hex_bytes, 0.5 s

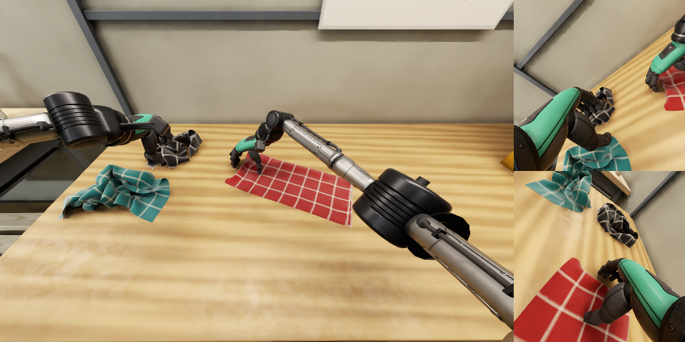R -36 446 493, 0 100 -2, -91 1 41, 80, tips 15 -1 124, 21 94 125, 4 95 125, -13 95 122, -28 95 107. L -243 295 396, 0 97 25, 0 25 -97, 50, tips 15 -14 124, 21 -79 125, 4 -79 125, -12 -79 121, -28 -82 110. Base. Head 0 35. Camera 1282, 0 68 73, 100 0 0

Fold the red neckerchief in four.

8047F98318008008002A280080080080080080080080080080080080080080080080080080080080080079D800800800800800800800800800800800800800800800800800800800800
